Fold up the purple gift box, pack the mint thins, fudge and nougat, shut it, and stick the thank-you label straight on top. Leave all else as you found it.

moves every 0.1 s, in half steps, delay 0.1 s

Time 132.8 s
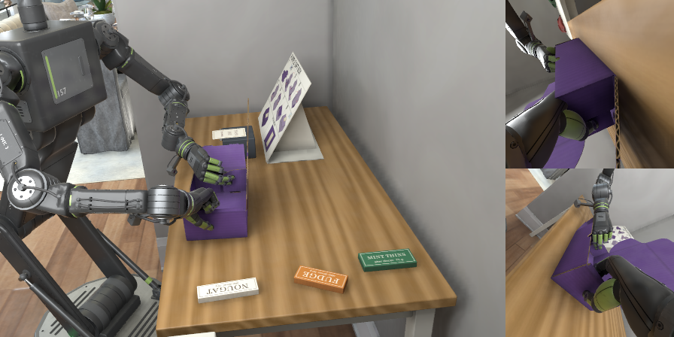C527 R465665496543587523501474596010t513536622i523561624m505562625r490543557l478541551e375624472 L474666550591540496504499600000t517464624i525451625m506452625r490457556l478458551e424631651

R500500500514500500500
R501500499514500500500
R501500499511500500500
R501500499511502500500t507529486m500482490l500501499
R501500499508502500500
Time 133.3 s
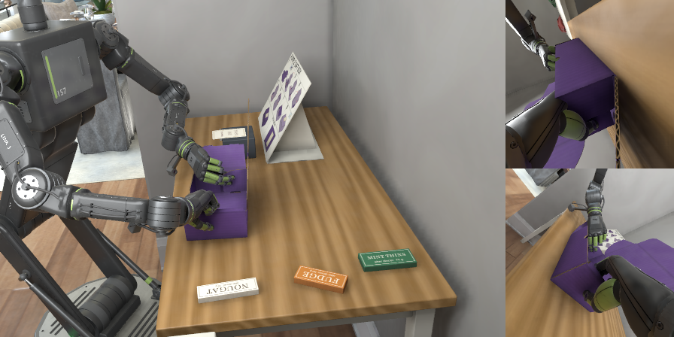C527 R465665496543585532501464593010t513536622i523561624m505562626r490544557l478541551e377624474 L474666550591540496504499600000t517464624i525451625m506452625r490457556l478458551e424631651

R500500500507500502500
R500500500506500500500
hold
hold
R500498500504500501500
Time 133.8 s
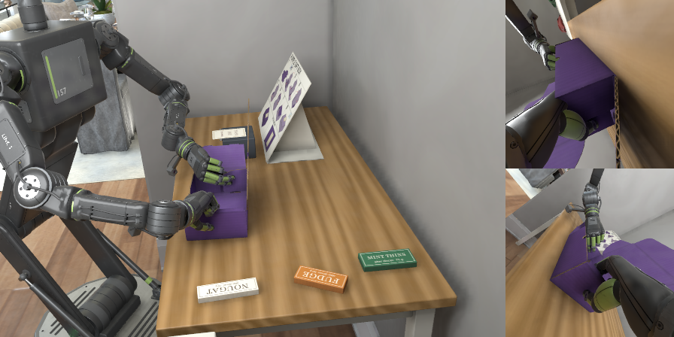C527 R465665496543583535501461592009t514537622i523561624m507562626r490543557l478542551e377624474 L474666550591540496504499600000t517464624i525451625m506452625r490457556l478458551e424631651

hold
R500500500506500500500
R500500500508500500500
Rt507527487
R500498500506502500500
